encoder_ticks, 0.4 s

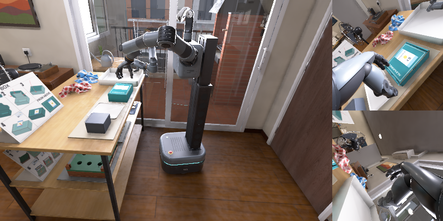R joints 61 71 -83 144 160 115 -101, 490 -241 190, 62 -60 -50, 65 4 76, 70, tips 17 4 123, 27 90 125, 6 90 125, -16 90 121. L joints 116 69 -113 109 -82 42 -145, 518 73 220, -10 2 -99, -90 43 10, 71, tips 17 -3 124, 28 -90 125, 6 -90 125, -16 -90 121. Torso joints 660. Base. Camera 420 1329 679, -15 -84 -52, -99 15 4
2738,2858,1101,3683,3865,3356,901,70,17,4,123,27,90,125,6,90,125,-16,90,121,3369,2838,760,3288,1119,2523,396,71,17,-3,124,28,-90,125,6,-90,125,-16,-90,121,660,0,0,2048

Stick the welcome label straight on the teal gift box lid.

2809,2872,1046,3682,3911,3360,939,70,17,4,123,28,90,125,6,90,125,-16,90,121,3375,2873,760,3296,1140,2537,357,70,17,-3,124,27,-90,124,6,-90,124,-16,-90,121,659,0,0,2048
